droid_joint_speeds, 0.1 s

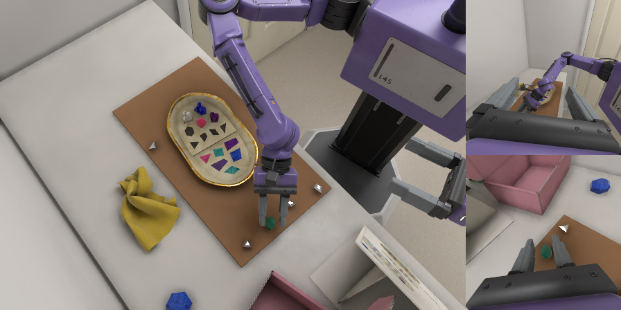R joints 98 55 70 121 37 45 42, 546 -92 62, 62 43 -66, 57 -82 0, 36. L joints 145 67 47 126 29 -41 90, 410 56 336, 7 -99 -7, -98 -6 -18, 94. Torso joints 648. Camera 799 -31 928, -35 -25 -91, -60 80 1

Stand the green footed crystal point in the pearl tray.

[-0.18, -0.04, -0.03, -0.07, -0.24, -0.09, 0.16, 0.62, 0.02, 0.01, 0.00, 0.02, -0.01, 0.01, 0.01, 0.00, 0.000]
